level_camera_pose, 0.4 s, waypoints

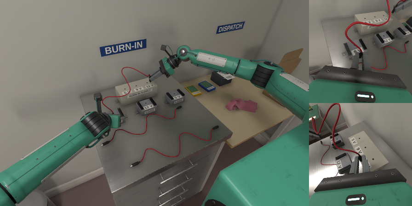R -2 514 788, -78 62 -12, -15 0 99, 10. L -170 551 529, 6 62 78, 100 0 -7, 10. Base. Camera 648, 1 66 75, 100 -2 0
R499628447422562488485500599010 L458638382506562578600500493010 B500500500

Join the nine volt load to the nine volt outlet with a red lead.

R495632447419558490487499599000 L456639385503557582600501496000
